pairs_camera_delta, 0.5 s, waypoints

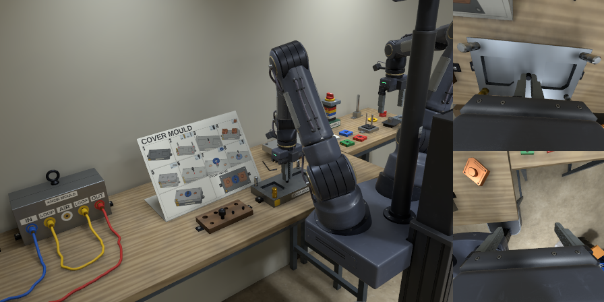R 652 -176 1481, 7 91 41, 84 -28 47, 110. L 227 95 1399, 8 91 41, 83 -28 47, 10. Base. Camera 732, -7 -91 -41

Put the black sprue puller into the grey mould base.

R: position x=+0 y=+0 z=+0 rotation rx=+0.1 ry=+0.0 rz=+0.0 | L: position x=+1 y=+9 z=+5 rotation rx=-0.4 ry=-0.1 rz=+0.3 grip=-10 | base forward=+0 left=+0 turn_left=+0.0
